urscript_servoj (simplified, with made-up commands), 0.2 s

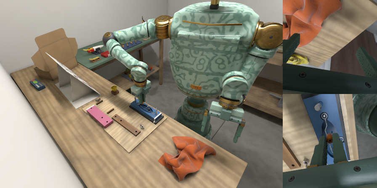R joints 78 65 -101 132 94 -91 25, 312 -259 84, 0 0 -100, -96 29 0, 12. L joints 15 -6 -15 129 59 -159 78, 419 156 143, 42 0 -91, 0 100 0, 110. Torso joints 404. Base. Camera 891 101 677, -66 -41 -62, -48 87 -7
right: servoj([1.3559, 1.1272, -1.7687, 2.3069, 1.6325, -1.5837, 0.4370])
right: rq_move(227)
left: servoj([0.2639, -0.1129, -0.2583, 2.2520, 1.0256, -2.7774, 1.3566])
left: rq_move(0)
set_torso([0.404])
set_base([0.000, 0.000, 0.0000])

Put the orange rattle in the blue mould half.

right: servoj([1.3322, 1.1086, -1.7678, 2.3033, 1.6108, -1.5784, 0.4337])
right: rq_move(235)
